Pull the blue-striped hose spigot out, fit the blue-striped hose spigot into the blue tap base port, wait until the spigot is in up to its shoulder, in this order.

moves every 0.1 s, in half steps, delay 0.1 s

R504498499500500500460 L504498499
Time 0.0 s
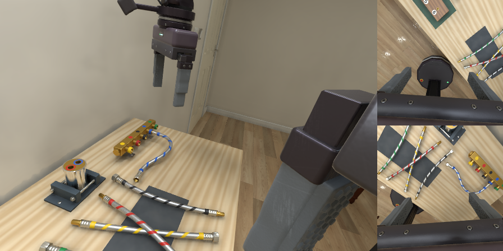C526 R492536354500600500454500589110e548442399 L517527251500600500454500589110e588422232

R507504513504492499460
R510514533508480500460
R512526555513466502500
R516534572517456503460
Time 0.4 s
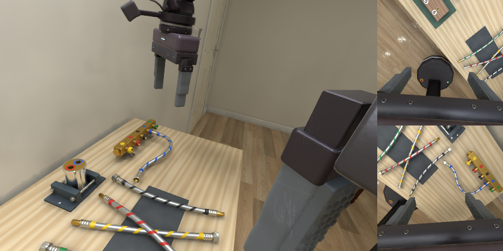C526 R493538359500600504445497583089e548442399 L517527250500600500454500589110e588422232

R517538578521450502460
R514538577521448502473
R511538571521448504500
R511536567521446504500e507484497
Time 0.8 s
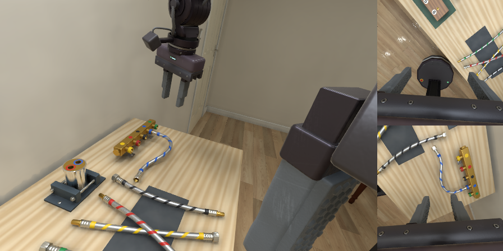C526 R495547376494598517418485555040e552443403 L517527251500600500454500589110e588422232

R508534566523446502500
R507534560523448502500
R504534556521448502500
R502532553521448502500
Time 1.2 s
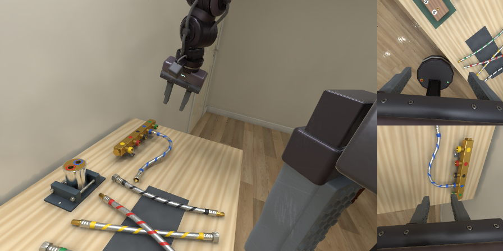C526 R496556390483594529404478515040e553440402 L517527250500600500454500589110e588422232

R501532547521448502500
R500532543519448503500
R497530539521446502500
R496528533521446504500e484502491
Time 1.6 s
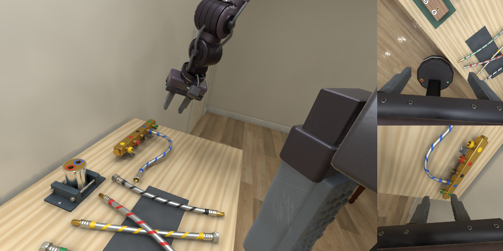C526 R496563401469589533406478473040e553438401 L517527251500600500454500589110e588422232

R495528529519448505500
R493526526521448502500
R492526522521446502500
R491526518521446502500
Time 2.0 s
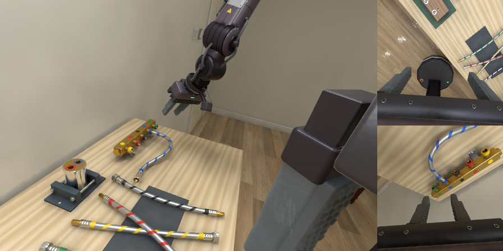C526 R493571408453582531429485431040e549440399 L517527251500600500454500589110e588422232

R490526514521448502500
R488526510519448503500
R489522506517454503500
R492514501513464502500
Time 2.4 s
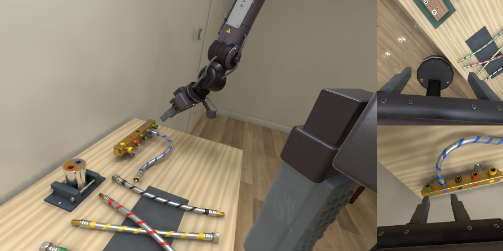C526 R491576410442578523457495410040e547445399 L517527251500600500454500589110e588422232

R496506499508478500500e492518500
hold
hold
hold
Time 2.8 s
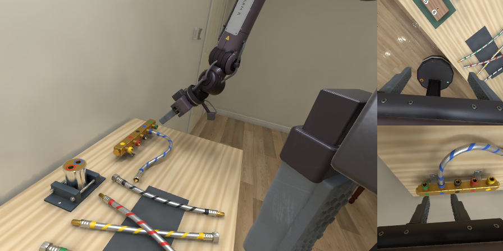C526 R489578410439577520470500405040e545448399 L517527251500600500454500589110e588422232

R504498499
hold
R504498499
R506496499
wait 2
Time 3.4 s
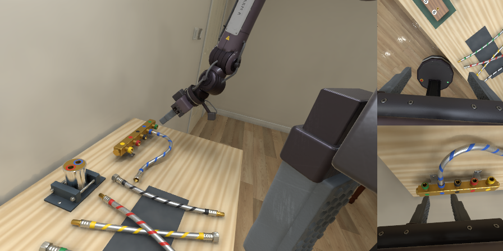C526 R490578411439577520469500405040e545448399 L517527251500600500454500589110e588422232

R502502498500500500488
R498520498
R494540499
R486554501
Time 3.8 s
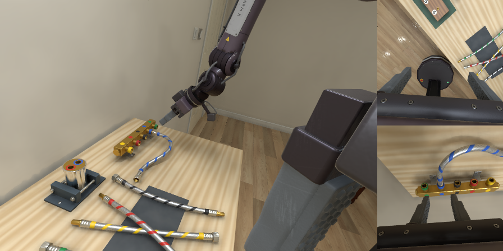C526 R489580410439577519470500405040e545450400 L517527250500600500454500589110e588422232

R480558502
R480548504
R485534505
R491520504
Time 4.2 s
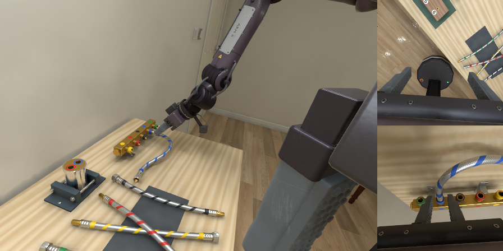C526 R485592411439577519469500405028e551465408 L517527251500600500454500589110e588422232

R494510501
R498502498
hold
hold
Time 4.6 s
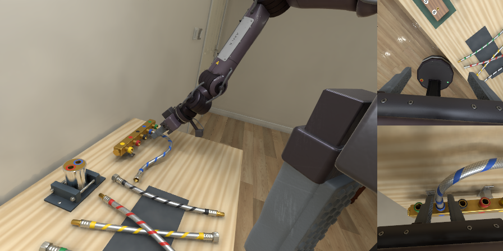C526 R483596411439577519469500405028e554471410 L517527251500600500454500589110e588422232

R502498500500500502472
hold
hold
hold
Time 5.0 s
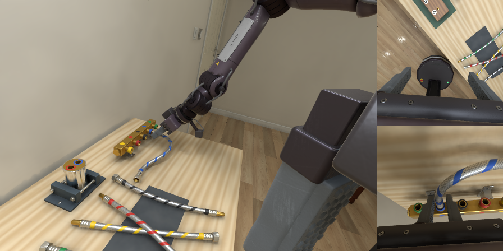C526 R483596412439577520469500405015e554472410 L517527251500600500454500589110e588422232

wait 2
R506496497
R511496494
R521496492
R532496488
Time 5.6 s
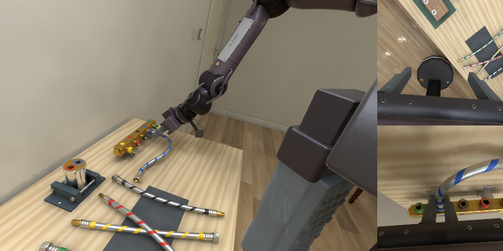C526 R483596412439577520469500405013e554471410 L517527251500600500454500589110e588422232

R546496483
R559494479
R561488478
R540476486
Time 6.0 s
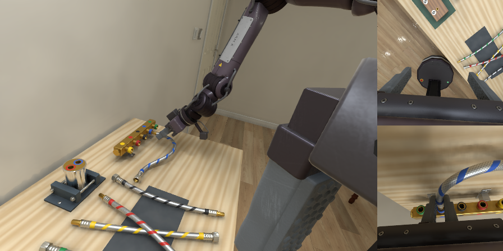C526 R489596410439576520469500405013e552468409 L517527251500600500454500589110e588421231

R529464491
R521446494
R518432497
R516426497e473424452 L506498497
